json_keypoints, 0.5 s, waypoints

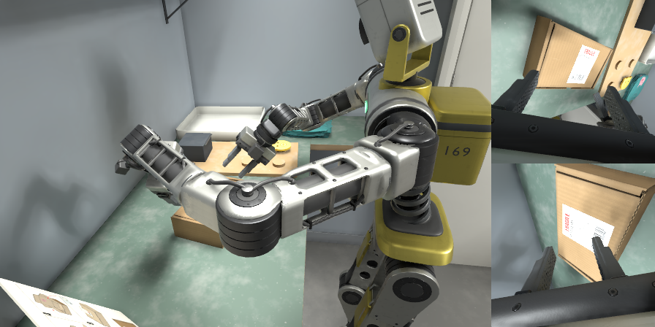R 455 -6 156, 66 22 -72, -69 -23 -69, 50. L 527 176 210, 5 -59 -81, 8 -80 59, 90. Base. Camera 142 763 643, 29 -82 -50, -95 -30 -6
{"right": {"points": [376.6, -31.8, 242.1, 479.6, 2.1, 179.8, 431.4, -13.7, 131.2]}, "left": {"points": [521.2, 246.7, 307.1, 531.6, 132.2, 242.4, 523.3, 220.5, 177.8]}, "base": [0.0, 0.0, 0.000]}

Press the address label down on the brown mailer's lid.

{"right": {"points": [379.9, -74.9, 271.8, 480.5, -39.7, 206.6, 431.5, -56.8, 159.4]}, "left": {"points": [521.2, 246.2, 307.1, 531.6, 131.8, 242.3, 523.3, 220.2, 177.8]}, "base": [0.0, -0.1, 0.000]}
